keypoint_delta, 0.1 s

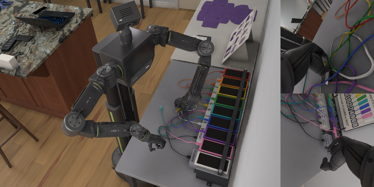R -45 1230 788, 10 94 -33, 96 0 28, 16, tips 14 20 90, 14 59 91, 5 37 62, -8 33 56, -18 33 50. L 112 1364 1174, -7 100 -6, 59 0 -81, 0, tips 15 -32 90, 16 -43 92, 6 -38 53, -9 -35 47, -18 -35 43. Base. Camera 1370, -8 71 70, 99 11 0

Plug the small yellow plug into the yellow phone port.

R500500500504500501496500499t500500500i500500500m500500499r500500500l500500500 L476497503498501500498501500t501490495i502510494m500500500r500500500l500501500 B500500500
